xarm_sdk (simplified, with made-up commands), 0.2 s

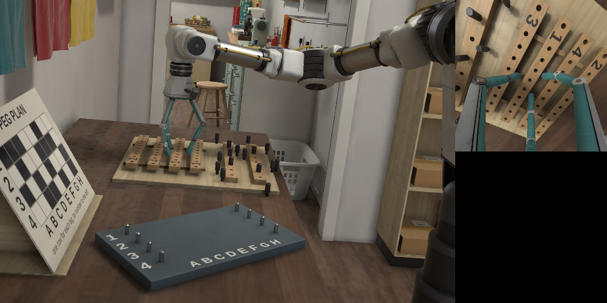R 625 -420 38, 0 0 -100, 100 6 0, 54, tips 0 -34 200, 29 17 200, -29 17 200. Base. Camera 471 1026 453, 1 -96 -27, -100 -3 9
arm.set_servo_cartesian([625.4, -419.9, 37.9, 180.0, 0.1, 93.7])
arm.set_gripper_position(264)
arm.move_thumb(0.0, -33.7, 199.8)
arm.move_index(29.1, 16.9, 199.8)
arm.move_middle(-28.7, 16.9, 199.8)
base.move(0.0, 0.0, 0.0)

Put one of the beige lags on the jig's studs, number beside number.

arm.set_servo_cartesian([623.7, -419.3, 36.2, 180.0, 0.1, 93.7])
arm.set_gripper_position(247)
arm.move_thumb(0.0, -30.7, 199.8)
arm.move_index(26.1, 14.9, 199.8)
arm.move_middle(-25.7, 14.8, 199.8)
base.move(0.0, 0.2, 0.0)
